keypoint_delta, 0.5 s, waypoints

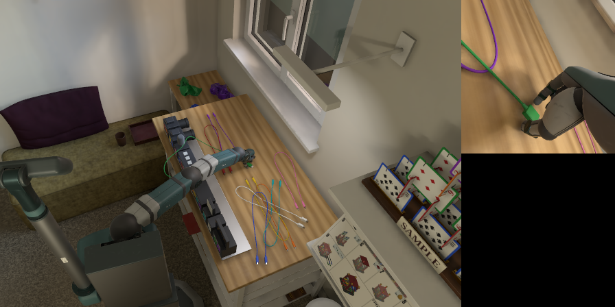R 163 1553 1299, 15 99 1, 51 -9 86, 20, tips 15 22 124, 15 71 125, 7 44 74. Base. Camera 2351, 3 75 66, 100 -4 0

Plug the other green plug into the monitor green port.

R500500500506500509497501492t500507500i500493500m500500500
